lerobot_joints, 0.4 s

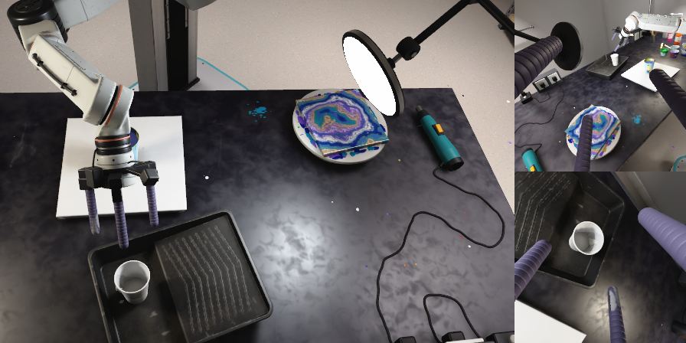R joints 109 92 85 81 44 79 -82, 583 -826 970, 51 -43 -74, 57 -48 67, 116. L joints 143 53 51 108 36 -44 106, 571 32 1226, 14 -99 -7, -99 -15 3, 116. Torso joints 598. Camera 976 -1074 1819, -27 51 -81, 79 61 12
{"right_j1.pos": 109.3, "right_j2.pos": 91.9, "right_j3.pos": 85.0, "right_j4.pos": 80.7, "right_j5.pos": 44.1, "right_j6.pos": 78.8, "right_j7.pos": -82.0, "right_grip.pos": 100, "left_j1.pos": 143.5, "left_j2.pos": 53.3, "left_j3.pos": 51.4, "left_j4.pos": 107.9, "left_j5.pos": 36.4, "left_j6.pos": -44.2, "left_j7.pos": 106.1, "left_grip.pos": 100, "t1.pos": 597.6}

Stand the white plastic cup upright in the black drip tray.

{"done": true}
